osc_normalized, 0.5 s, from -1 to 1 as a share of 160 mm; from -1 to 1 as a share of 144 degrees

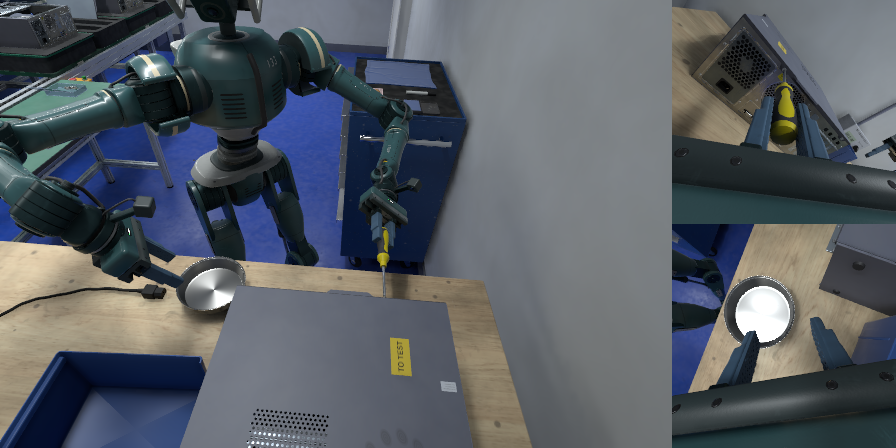R 436 -375 1083, 9 50 -86, 98 -18 0, 57. L 608 1 1052, 69 -73 -3, -57 -56 60, 24. Camera 927 -429 1576, -54 50 -68, 65 76 4

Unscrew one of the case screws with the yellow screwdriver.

[0.000, 0.000, 0.000, 0.000, 0.000, 0.000, -0.03, -0.004, 0.003, 0.005, -0.310, 0.308, 0.000, 1.00]
